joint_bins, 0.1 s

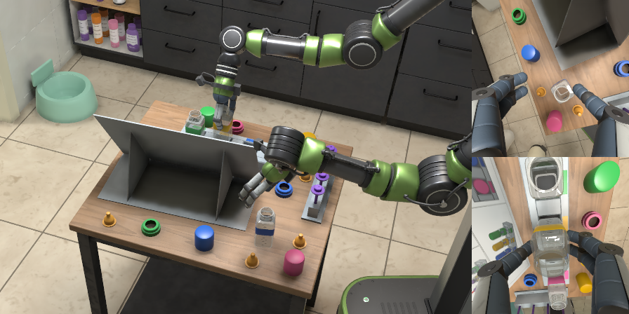R joints 13 31 58 39 -85 96, 660 -291 128, -1 -2 -100, -36 -93 2, 42, tips 0 -29 144, 12 30 146, -12 30 146. L joints -11 16 89 35 -105 56, 588 53 177, 38 -12 -92, -69 -69 -20, 68, tips 0 43 145, 12 -42 147, -12 -42 147. Torso joints 754. Base. Camera 742 1143 1299, -6 -73 -68, -100 5 4

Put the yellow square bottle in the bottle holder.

128 128 128 128 128 128 55 128 128 128 128 128 128 128 128 128 128 131 123 132 130 149 139 128 128 128 128 128 128 128 128 128 128 128 128 128
